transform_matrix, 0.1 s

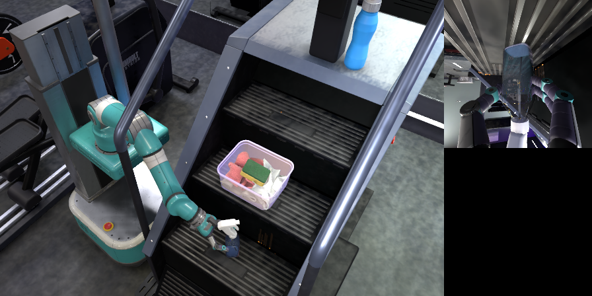R 674 -28 70, 73 26 -63, -35 93 -2, 43, tips 0 -29 122, 10 26 123, -10 30 123. Camera 1078 -529 1252, -43 51 -74, 76 65 0
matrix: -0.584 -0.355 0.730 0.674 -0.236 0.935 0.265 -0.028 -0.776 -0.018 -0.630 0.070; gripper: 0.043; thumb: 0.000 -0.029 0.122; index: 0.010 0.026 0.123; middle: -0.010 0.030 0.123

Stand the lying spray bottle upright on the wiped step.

matrix: -0.585 -0.354 0.730 0.674 -0.236 0.935 0.265 -0.028 -0.776 -0.017 -0.630 0.069; gripper: 0.028; thumb: 0.000 -0.023 0.121; index: 0.010 0.020 0.122; middle: -0.010 0.024 0.122
